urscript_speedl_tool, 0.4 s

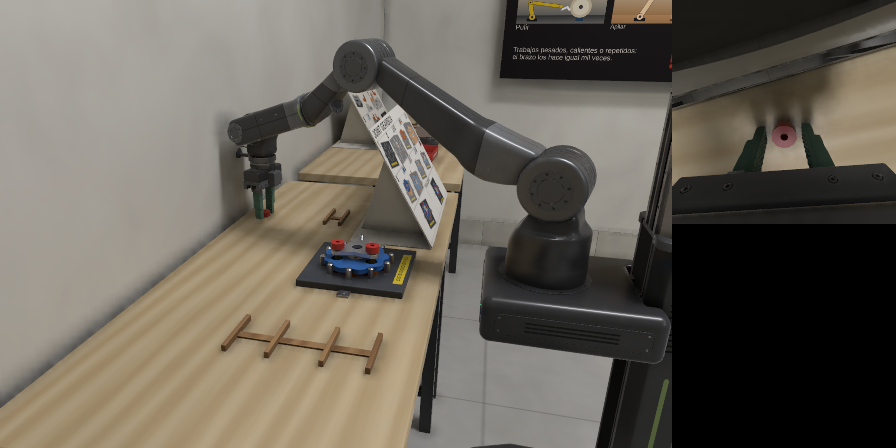R -189 479 1364, -1 100 0, 44 0 90, 40. Base. Camera 494, 0 35 94, 100 0 0

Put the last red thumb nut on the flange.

speedl(in_tool([0.001, -0.001, -0.030, 0.00, -0.01, 0.00]), a=5)
rq_move(217)
set_base([0.000, 0.000, 0.000])
